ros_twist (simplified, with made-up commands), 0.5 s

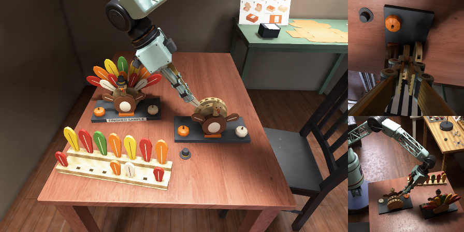R 561 -626 175, -55 -1 -84, 2 -100 0, 6. Base. Camera 608 4 616, 0 -76 -65, -100 -1 2

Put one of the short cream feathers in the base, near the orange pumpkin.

twist: {linear: {x: -0.031, y: 0.000, z: -0.026}, angular: {x: 0.00, y: -0.01, z: 0.02}}
gripper: {position: 0.000}
cmd_vel: {linear: {x: 0.000, y: 0.000}, angular: {z: 0.000}}
